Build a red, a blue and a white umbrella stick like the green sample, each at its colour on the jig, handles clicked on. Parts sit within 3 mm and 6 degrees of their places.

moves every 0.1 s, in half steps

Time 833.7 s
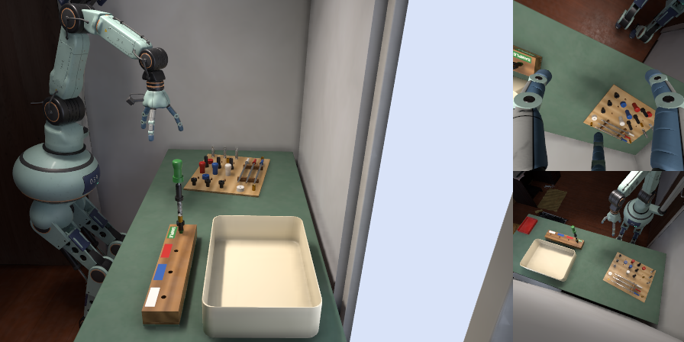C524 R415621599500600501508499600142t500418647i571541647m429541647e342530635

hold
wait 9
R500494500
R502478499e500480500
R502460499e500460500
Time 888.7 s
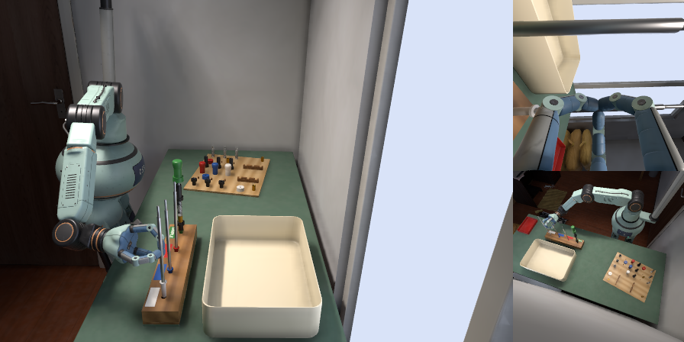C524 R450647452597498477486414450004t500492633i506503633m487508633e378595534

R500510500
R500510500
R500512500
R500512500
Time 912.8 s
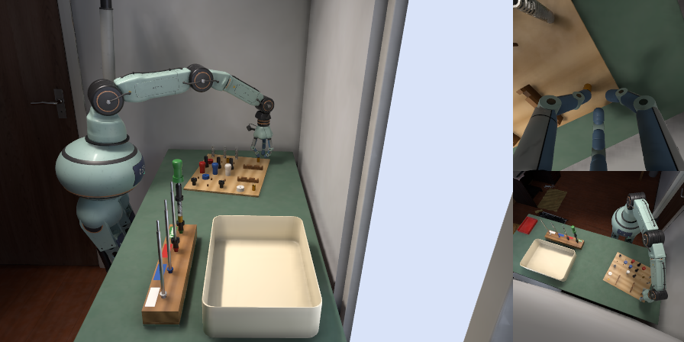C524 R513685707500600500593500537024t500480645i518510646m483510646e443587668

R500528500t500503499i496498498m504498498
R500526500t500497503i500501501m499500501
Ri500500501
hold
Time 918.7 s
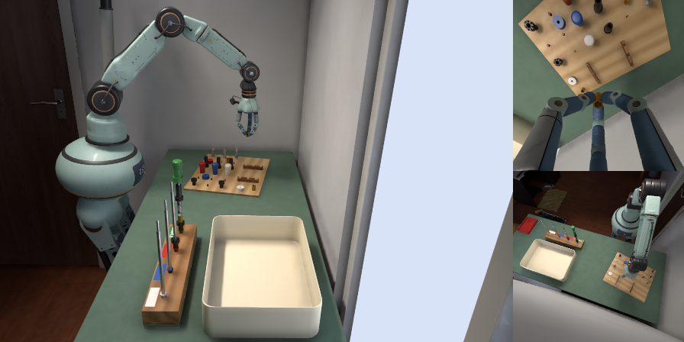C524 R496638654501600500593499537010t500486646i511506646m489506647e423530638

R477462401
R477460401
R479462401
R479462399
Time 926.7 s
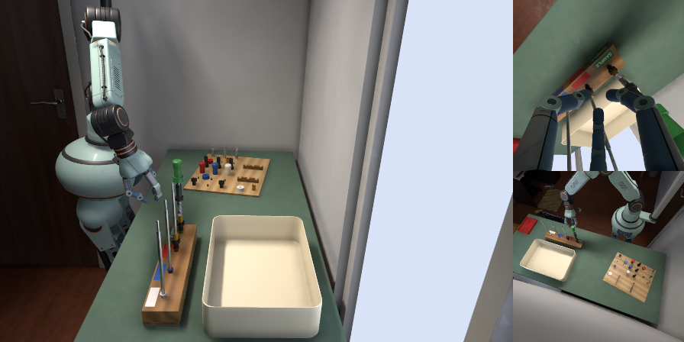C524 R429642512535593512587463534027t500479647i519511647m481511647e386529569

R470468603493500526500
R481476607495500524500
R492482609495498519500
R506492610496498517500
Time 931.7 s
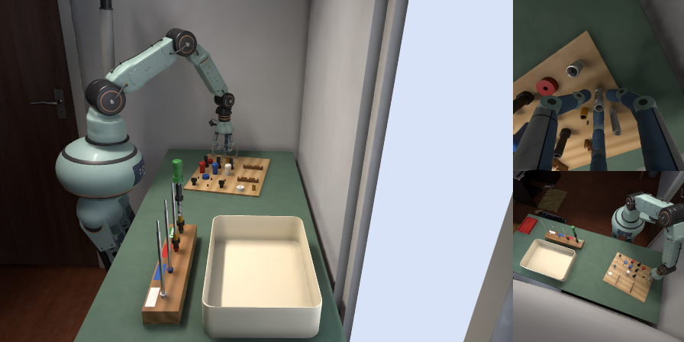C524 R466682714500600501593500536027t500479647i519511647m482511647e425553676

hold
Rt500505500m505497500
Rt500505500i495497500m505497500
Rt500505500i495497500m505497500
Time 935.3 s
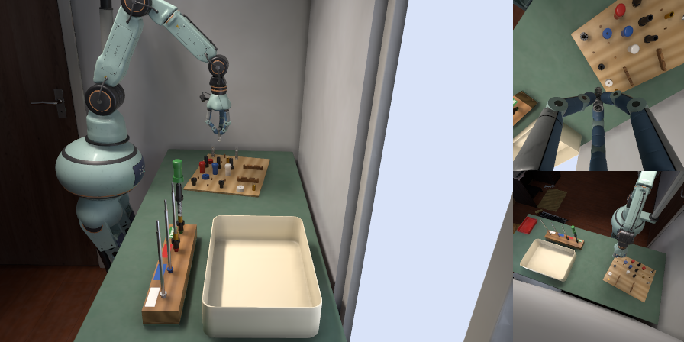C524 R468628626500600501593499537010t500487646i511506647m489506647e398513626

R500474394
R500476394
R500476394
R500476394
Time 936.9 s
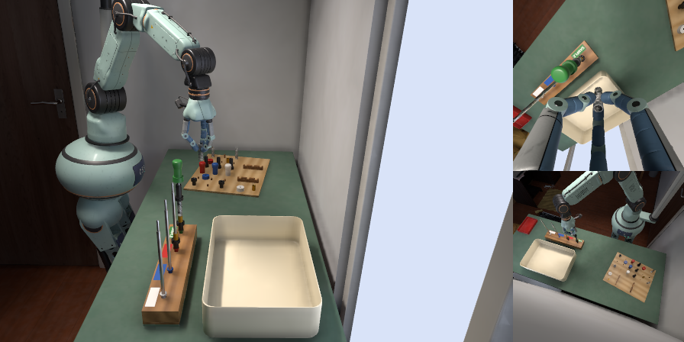C524 R462611532500600501593499537010t500487646i511506646m489506647e402523590

R461496399
R458500402
R459500409
R463500420
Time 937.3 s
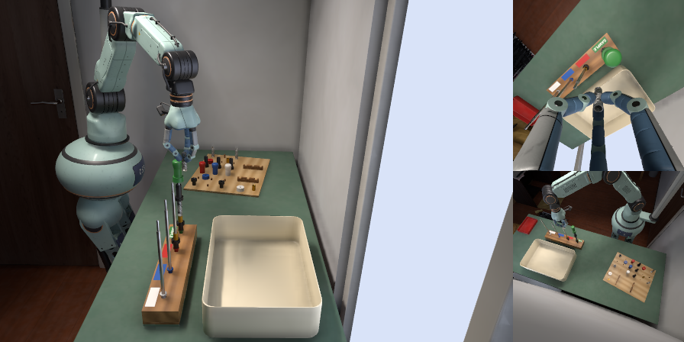C524 R453610510501600501593499537010t500487646i511506646m489506647e401530578

R472500440
R482502460
R492502480
hold
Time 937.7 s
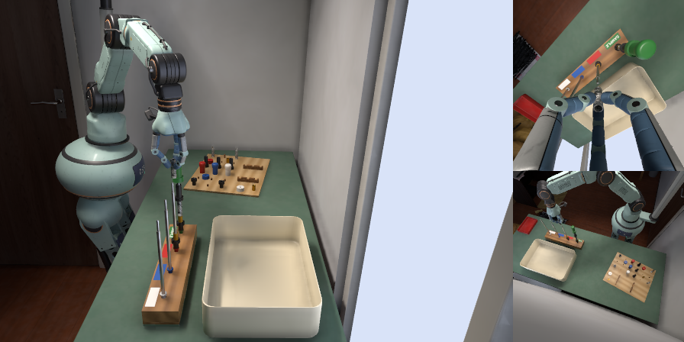C524 R449610501501600500593499537010t500487646i511506646m489506647e401534572

R500498500498500501500
hold
R501500502
R499504503
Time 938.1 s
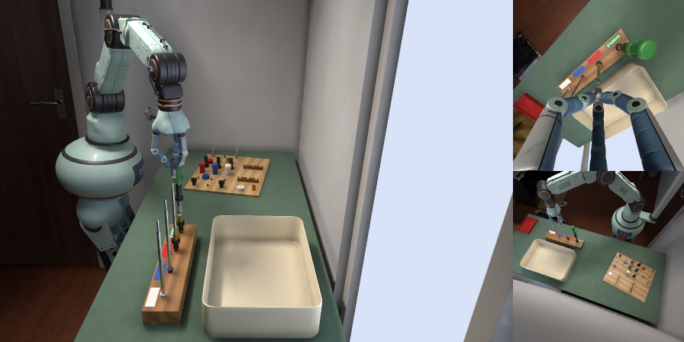C524 R449610500500600500593500537010t500487646i511506646m489506647e401534572

R494508502501500497500
R493510503m507495496
R493508503501500497500
R495508504503500497500
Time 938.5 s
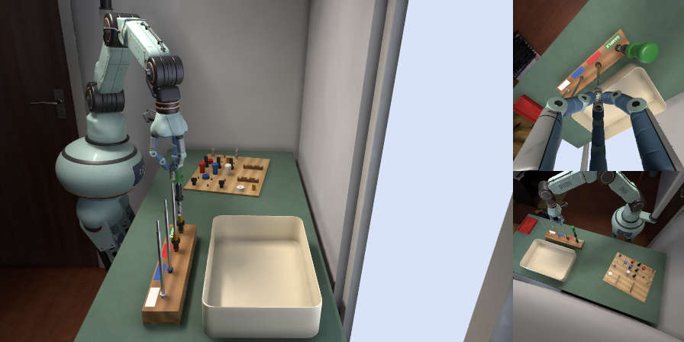C524 R447612501502600500593499537010t500487646i511506646m488506647e399533573

R494510502
R496512501501500497500
R498510501
R497510499501500497500
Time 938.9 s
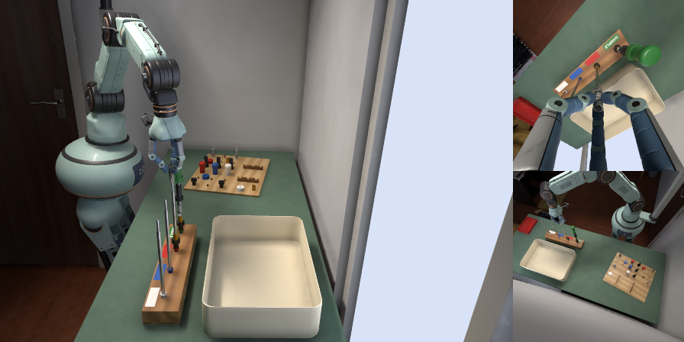C524 R447614502504600501593496537010t500487646i511506646m488506647e399533572

R499512498
R497512499501500497500
R497510499501500497500
R497510499501500497500
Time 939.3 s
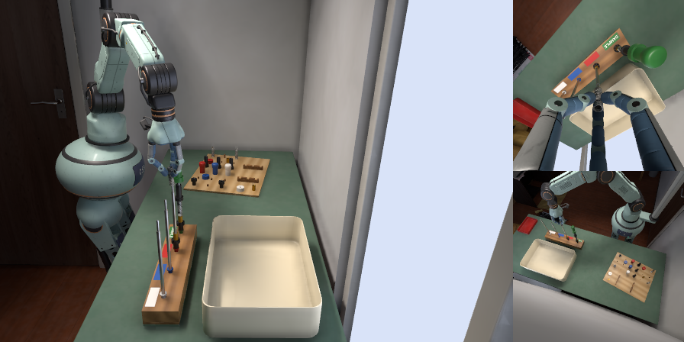C524 R446617501506600502593494537010t500487646i511506646m488506647e398533572

R497512499501500497500
R497510499501500497500
R497510499501500497500
R496510500501500497500
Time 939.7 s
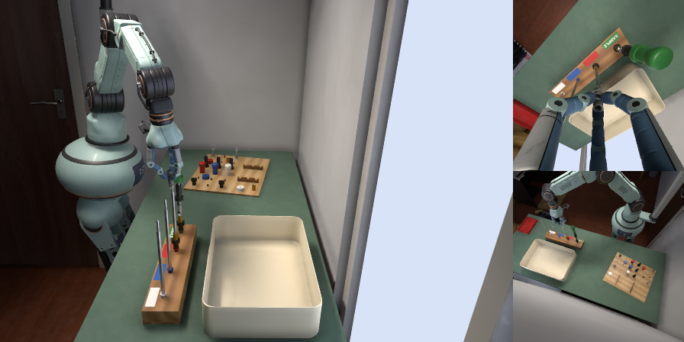C524 R446619501508600503593492537010t500487646i511506646m488506647e398533571

R497512499501500497500
R500510500
R500512500
R500510500
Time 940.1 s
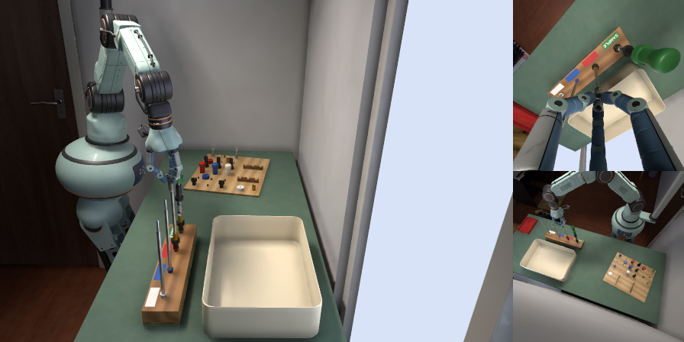C524 R445621501509600504593490537010t500487646i511506646m488506647e398534570

R500510500
R500508500
hold
hold
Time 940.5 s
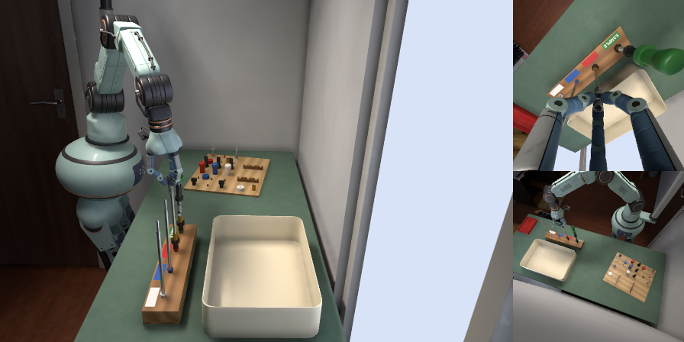C524 R445623501509600504593490537010t500487646i511506646m488506647e398534570

R503516503501500497500
R506532504502500495500
R503540501506500487500
R497542499510500477500
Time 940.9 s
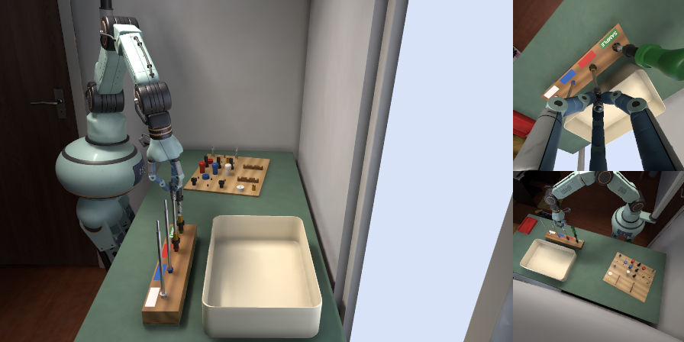C524 R446629502514599506592485537010t500487646i511506646m488506647e398536568

R493548499511500470500
R492552497513500467500
R493556499513500467500
R495554498511500470500t499503499i494496497m509496495
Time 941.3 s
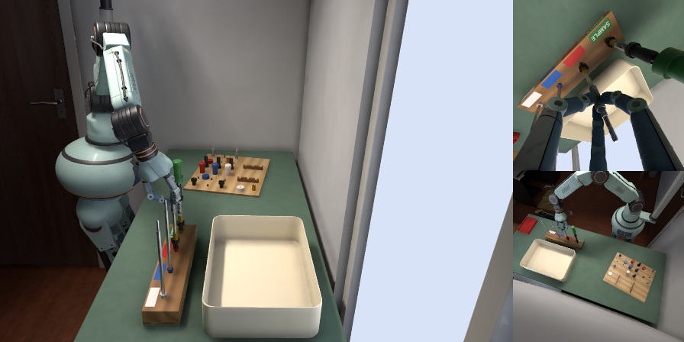C524 R446640501536592515585461534010t500488645i511506646m488506647e393540562

R496556500509500479500
R498560501504500490500
R500552500
R500540500
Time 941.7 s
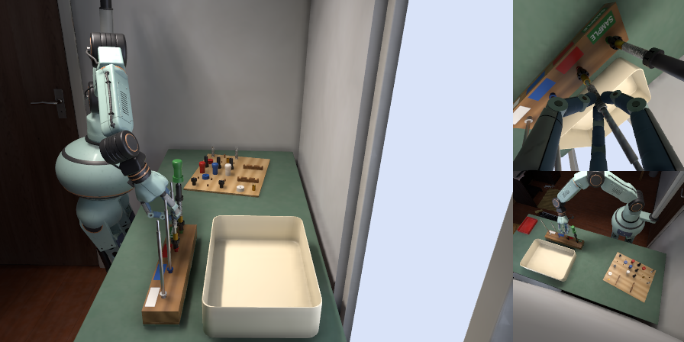C524 R445651501545587519581451532011t500488645i512506647m488507647e393547556

R500522500
hold
hold
Ri493498497
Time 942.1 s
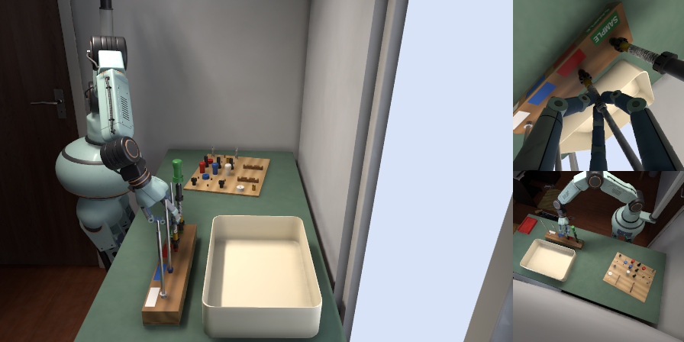C524 R445655501545587519581451532011t500488646i512506647m488507647e393548555

Rt500502499i495498497m507496496
Rt500501500i498499499m502499499
Rt500499500i501500500m499501500
Rt500496500i503501500m497501500
Rt500494500i505502500m496502500
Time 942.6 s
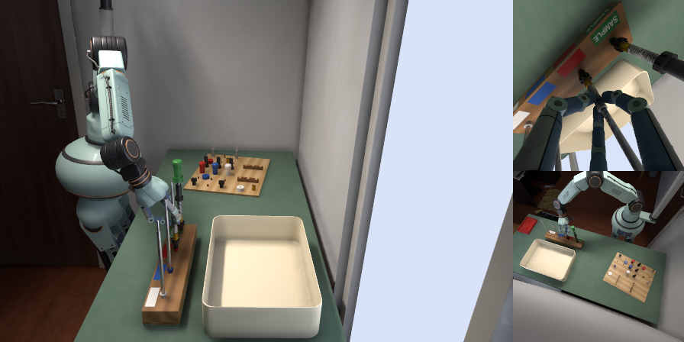C524 R445655501545587519581451532014t500486646i513507647m486508647e393548555

Rt500490501i508505500m493504499
Rt500493501i506504500m495503499
hold
R498498501i501501500m499501500
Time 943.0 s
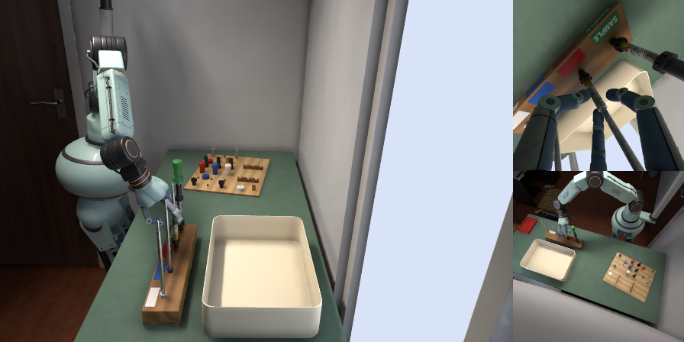C524 R445655501545587519581451532028t500478646i519510647m481511646e393548555

R492486497
R484468493
R472448490
R463432489
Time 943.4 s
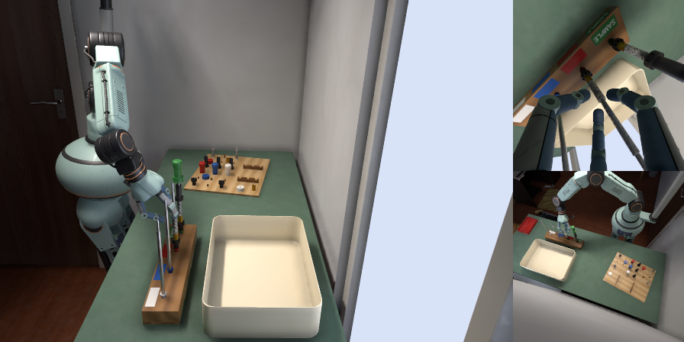C524 R442648500545587518581451532030t500477646i520511647m480512646e390544556

R455426507499500503500
R452426530499502507500
R455438559496502512500
R460454583496500517500
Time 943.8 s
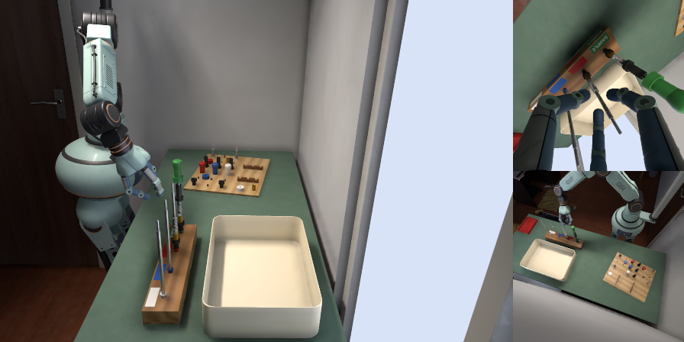C524 R432633506542590516584456532030t500477646i520511647m480512647e384531567

R465464596496500517500
R471470600496502517500
R482480604497502519500
R494490608497502519500
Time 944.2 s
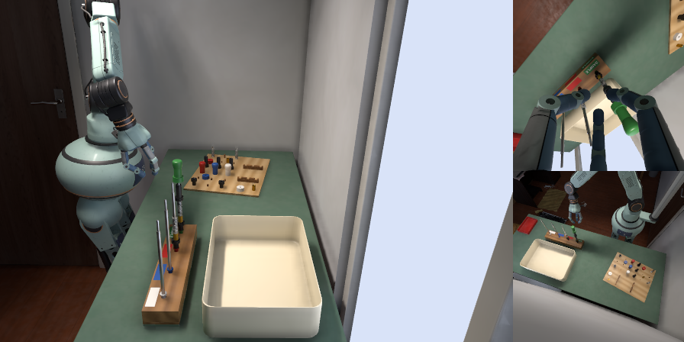C524 R425626527530595511589467532030t500477646i520511647m480512647e382517587

R507500609496502517500
R517508607495500515500
R523514605497500514500
R526518606497502514500
